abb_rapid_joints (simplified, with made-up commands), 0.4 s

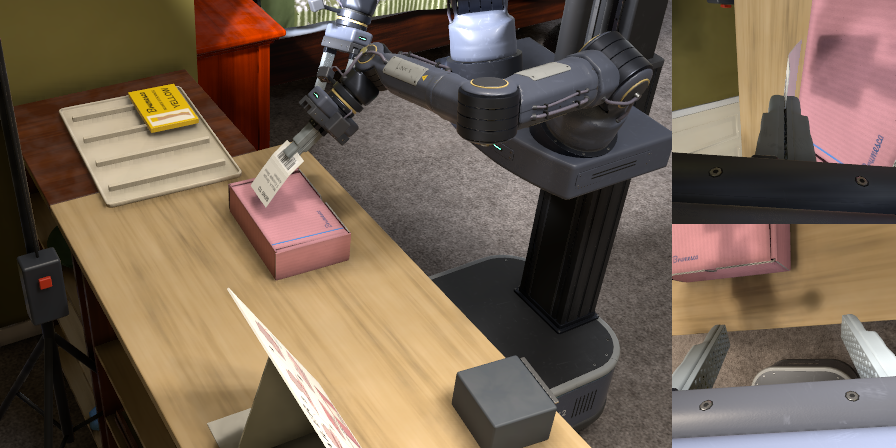R joints -55 53 -84 135 96 54 -89, 405 -194 914, 45 28 -85, 1 -95 -31, 90. L joints 9 80 58 101 -137 78 7, 571 -46 891, 76 -5 -65, -65 3 -76, 0. Torso joints 516. Base. Camera 1266 1276 1870, -41 -68 -61, -87 49 4
T_ROB_R: MoveAbsJ [-54.9,52.6,-84.2,134.9,95.8,54.3,-89.4], v10, fine, tool0;
T_ROB_R: g_MoveTo 89.5;
T_ROB_L: MoveAbsJ [8.6,79.9,58.3,100.8,-136.8,77.8,6.7], v10, fine, tool0;
T_ROB_L: g_MoveTo 0.1;
Set_torso [515.7];
Set_base [0.0,0.0,0.0];

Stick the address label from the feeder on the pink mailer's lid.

T_ROB_L: MoveAbsJ [8.7,81.6,56.4,100.6,-138.9,77.2,8.4], v50, fine, tool0;
T_ROB_L: g_MoveTo 0.8;
Set_base [0.1,-0.1,0.0];
